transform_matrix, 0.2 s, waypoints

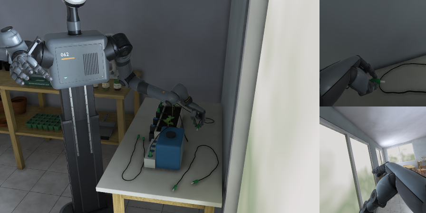R 504 -207 636, 72 50 -47, 69 -58 44, 96, tips 17 -13 122, 29 106 123, 6 107 125, -18 107 121. L 267 588 158, 14 -3 -99, -29 -96 -2, 0, tips 15 -35 123, 24 -57 124, 6 -45 64, -14 -42 56. Base. Camera 1576 -243 997, -82 37 -43, 41 91 1
right matrix: 0.053 0.690 0.722 0.504 0.642 -0.577 0.504 -0.207 0.765 0.437 -0.473 0.636; gripper: 0.096; thumb: 0.017 -0.013 0.122; index: 0.029 0.106 0.123; middle: 0.006 0.107 0.125; ring: -0.018 0.107 0.121
left matrix: 0.947 -0.288 0.144 0.267 -0.288 -0.957 -0.027 0.588 0.146 -0.016 -0.989 0.158; gripper: 0.000; thumb: 0.015 -0.035 0.123; index: 0.024 -0.057 0.124; middle: 0.006 -0.045 0.064; ring: -0.014 -0.042 0.056
base: 0.000 0.000 0.000

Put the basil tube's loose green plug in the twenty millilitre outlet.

right matrix: 0.052 0.690 0.722 0.504 0.642 -0.577 0.505 -0.207 0.765 0.437 -0.473 0.636
left matrix: 0.950 -0.311 0.005 0.258 -0.311 -0.948 0.069 0.561 -0.017 -0.067 -0.998 0.184; thumb: 0.019 -0.052 0.117; index: 0.023 -0.040 0.117; ring: -0.013 -0.043 0.057
